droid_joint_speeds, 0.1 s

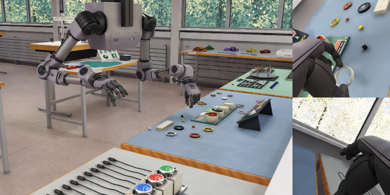R joints -42 22 135 -25 -22 55, 363 -300 190, 61 13 -78, 79 -16 59, 96, tips 15 -12 123, 26 105 124, 5 106 125, -16 106 122, -40 102 103. L joints -18 11 125 24 -72 -22, 364 256 39, 0 0 -100, -88 47 0, 22, tips 15 -21 108, 23 -71 110, 5 -44 66, -12 -41 60, -27 -39 54. Torso joints 546. Base. Camera 1444 -1272 563, -66 71 -24, 73 68 1

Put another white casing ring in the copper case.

[-0.01, 0.02, 0.00, -0.04, 0.01, 0.05, 0.00, 0.000, 0.000, 0.000, 0.000, 0.000, 0.000, 0.000, 0.000, 0.000, 0.000, 0.000, 0.000, 0.000, 0.000, 0.000, 0.68, -0.22, -0.33, -0.03, -0.44, -0.19, 0.93, 0.000, 0.000, 0.000, 0.000, 0.000, 0.000, 0.000, 0.000, 0.000, 0.000, 0.000, 0.000, 0.000, 0.000, 0.000, 0.000, 0.000, 0.000, 0.00]
